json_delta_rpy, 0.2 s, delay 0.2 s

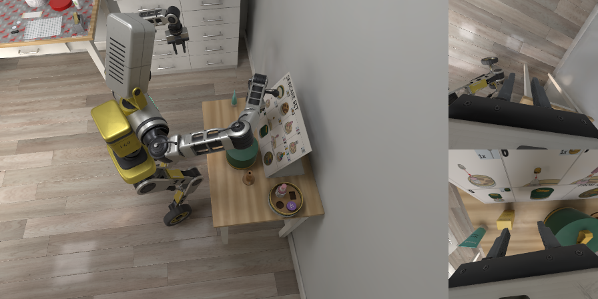R 515 -182 153, -3 0 -100, -28 -96 1, 58. L 400 336 191, 0 0 -100, 96 -30 0, 34. Base. Camera 1 -734 1200, 24 39 -89, 84 -54 -1

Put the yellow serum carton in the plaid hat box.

{"right": {"position": {"x": 2.7, "y": 11.9, "z": -4.1}, "rotation": {"roll": 0.0, "pitch": -0.1, "yaw": -2.5}}}
